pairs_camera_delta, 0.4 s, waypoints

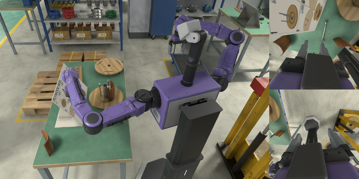R 290 -266 1363, -3 75 66, 94 -20 28, 94. L -372 79 1241, -3 75 66, 96 -16 23, 42. Base. Camera 1981, 3 -75 -66

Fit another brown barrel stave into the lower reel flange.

R: position x=+0 y=+0 z=+0 | L: position x=-100 y=+89 z=-107 rotation rx=+0.1 ry=-4.4 rz=-3.8 | base forward=+0 left=+0 turn_left=+0.0
